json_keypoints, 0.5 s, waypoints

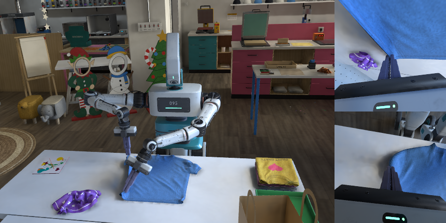R 305 -268 827, 3 4 -100, 1 100 4, 2. L 640 -191 799, 44 -45 -78, 22 89 -39, 4. Base. Camera 1928 264 1725, -92 -16 -35, -15 99 -4
{"right": {"points": [300.9, -273.2, 947.0, 304.7, -278.9, 826.7, 304.9, -257.0, 827.7]}, "left": {"points": [587.7, -137.0, 892.0, 642.9, -180.2, 793.9, 637.6, -201.3, 803.1]}, "base": [0.0, 0.0, 0.000]}

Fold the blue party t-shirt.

{"right": {"points": [302.3, -216.1, 989.2, 305.6, -229.4, 869.6, 305.8, -209.4, 869.0]}, "left": {"points": [590.7, -113.2, 904.6, 643.8, -160.5, 807.0, 637.5, -183.2, 818.2]}}
